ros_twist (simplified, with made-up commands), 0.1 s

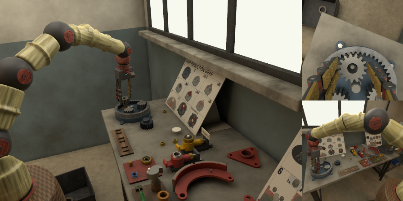R 728 318 901, 0 16 -99, 100 2 0, 57. Camera 21 -829 1432, 57 73 -39, 76 -64 -8

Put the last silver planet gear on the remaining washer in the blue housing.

twist: {linear: {x: -0.001, y: 0.010, z: -0.031}, angular: {x: 0.00, y: 0.00, z: 0.00}}
gripper: {position: 0.047}
